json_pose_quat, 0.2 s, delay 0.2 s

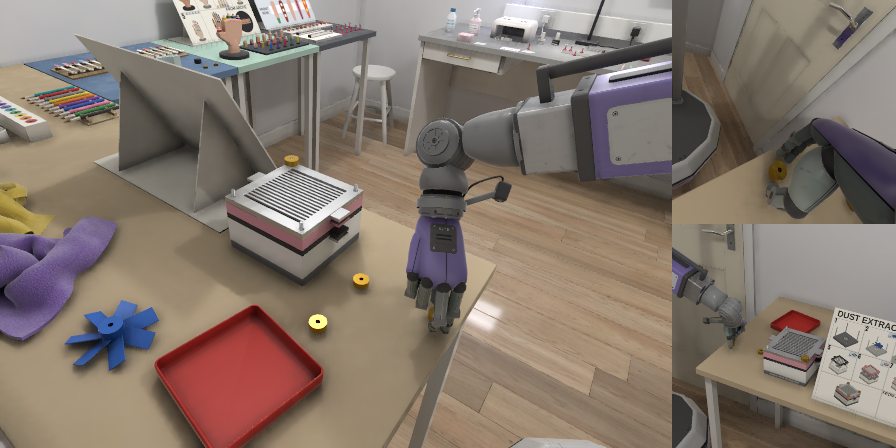R 461 81 779, -1 0 -100, -42 91 0, 38, tips 15 21 122, 24 74 123, 7 74 123, -9 31 76, -18 32 67. Base. Camera 391 517 1216, 40 -71 -58, -85 -52 5
{"arm": {"position": [0.461, 0.081, 0.779], "rotation": [0.002, 0.217, -0.976, -0.001], "gripper": 0.038, "thumb": [0.015, 0.021, 0.122], "index": [0.024, 0.074, 0.123], "middle": [0.007, 0.074, 0.123], "ring": [-0.009, 0.031, 0.076], "little": [-0.018, 0.032, 0.067]}, "base": [0.000, 0.000, 0.000]}

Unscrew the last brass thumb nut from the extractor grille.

{"arm": {"position": [0.505, 0.066, 0.828], "thumb": [0.014, 0.020, 0.122], "middle": [0.006, 0.074, 0.123], "ring": [-0.009, 0.032, 0.078], "little": [-0.018, 0.033, 0.068]}}
